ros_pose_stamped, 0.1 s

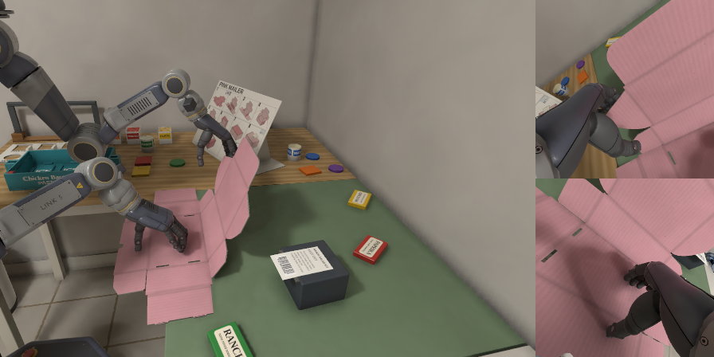R 427 44 19, -4 0 -100, 99 12 -4, 84, tips 15 -3 125, 21 97 125, 4 95 125, -13 97 122, -27 95 107. L 568 226 157, -10 -12 -99, -99 -13 11, 65, tips 15 -7 124, 20 -87 125, 4 -87 125, -12 -87 122, -28 -90 109. Base. Camera 579 -648 554, 14 88 -45, 99 -14 4
right_pose: {position: {x: 0.4265, y: 0.0437, z: 0.0186}, orientation: {x: -0.665, y: -0.747, z: 0.013, w: 0.012}}
right_gripper: {position: 0.0843}
right_thumb: {thumb_x: 0.0147, thumb_y: -0.0032, thumb_z: 0.1247}
right_index: {index_x: 0.0209, index_y: 0.0974, index_z: 0.1248}
right_middle: {middle_x: 0.0041, middle_y: 0.0950, middle_z: 0.1247}
right_ring: {ring_x: -0.0126, ring_y: 0.0972, ring_z: 0.1216}
right_little: {little_x: -0.0273, little_y: 0.0947, little_z: 0.1071}
left_pose: {position: {x: 0.5681, y: 0.2255, z: 0.1574}, orientation: {x: 0.751, y: -0.655, z: 0.005, w: 0.079}}
left_gripper: {position: 0.0652}
left_thumb: {thumb_x: 0.0151, thumb_y: -0.0067, thumb_z: 0.1245}
left_index: {index_x: 0.0204, index_y: -0.0869, index_z: 0.1249}
left_middle: {middle_x: 0.0041, middle_y: -0.0870, middle_z: 0.1252}
left_ring: {ring_x: -0.0124, ring_y: -0.0872, ring_z: 0.1216}
left_little: {little_x: -0.0277, little_y: -0.0896, little_z: 0.1091}
base: {forward: 0.0000, left: 0.0000, turn_left: 0.000}

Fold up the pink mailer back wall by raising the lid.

right_pose: {position: {x: 0.4242, y: 0.0426, z: 0.0113}, orientation: {x: -0.664, y: -0.747, z: 0.025, w: 0.022}}
right_gripper: {position: 0.0865}
right_thumb: {thumb_x: 0.0148, thumb_y: -0.0031, thumb_z: 0.1247}
right_index: {index_x: 0.0209, index_y: 0.0967, index_z: 0.1251}
right_middle: {middle_x: 0.0041, middle_y: 0.0987, middle_z: 0.1260}
right_ring: {ring_x: -0.0126, ring_y: 0.0978, ring_z: 0.1215}
right_little: {little_x: -0.0279, little_y: 0.0975, little_z: 0.1054}
left_pose: {position: {x: 0.5244, y: 0.2238, z: 0.1613}, orientation: {x: 0.726, y: -0.686, z: 0.009, w: 0.048}}
left_gripper: {position: 0.0639}
left_thumb: {thumb_x: 0.0153, thumb_y: -0.0065, thumb_z: 0.1244}
left_index: {index_x: 0.0206, index_y: -0.0841, index_z: 0.1250}
left_middle: {middle_x: 0.0041, middle_y: -0.0863, middle_z: 0.1252}
left_ring: {ring_x: -0.0124, ring_y: -0.0869, ring_z: 0.1216}
left_little: {little_x: -0.0277, little_y: -0.0896, little_z: 0.1093}
